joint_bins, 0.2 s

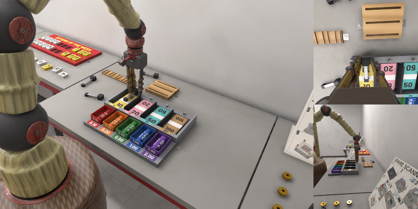R joints -33 11 34 93 0 42 8, 485 300 48, 1 0 -100, 42 -91 0, 33. Torso joints 191. Base. Camera 93 -507 630, 43 68 -60, 86 -51 4

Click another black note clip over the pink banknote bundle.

127 122 124 130 129 135 129 70 128 128 128 128
